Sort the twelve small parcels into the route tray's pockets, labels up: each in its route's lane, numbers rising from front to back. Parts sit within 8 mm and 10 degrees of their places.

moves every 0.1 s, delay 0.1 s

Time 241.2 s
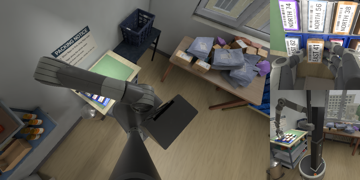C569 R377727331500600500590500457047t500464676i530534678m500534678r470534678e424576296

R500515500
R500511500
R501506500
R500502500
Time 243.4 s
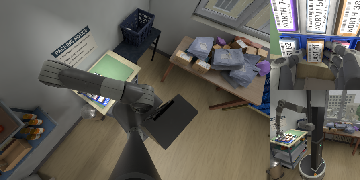C569 R377733331500600500590500457055t500460676i530538678m500538678r470538678e422582297

R502470500
R502459501
R504453502r500501500
R508450504
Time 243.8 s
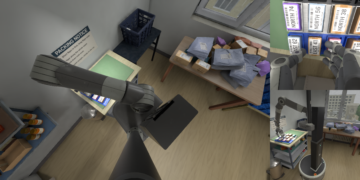C569 R378715331499600501590501457055t500460676i530538678m500538678r470538678e428568294

R516456507
R527468511e521470506
R532482514
R528493513
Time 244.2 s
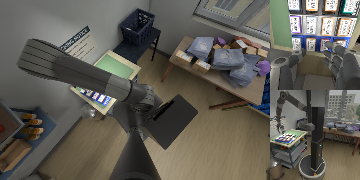C569 R387701335499600501590501457055t500460676i530538678m500538678r470538678e435557294

R520499509
hold
hold
R500500500
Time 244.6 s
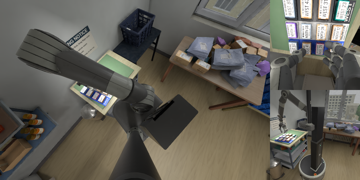C569 R394700338500600500590501457055t500460676i530538678m500538678r470538678e439553297

hold
hold
hold
hold
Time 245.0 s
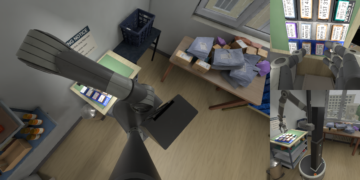C569 R394700338500600500590500457055t500460676i530538678m500538678r470538678e438553297

hold
hold
hold
hold
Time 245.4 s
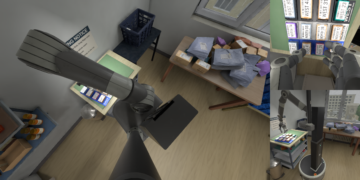C569 R394700338500600500590500457055t500460676i530538678m500538678r470538678e438553297

done
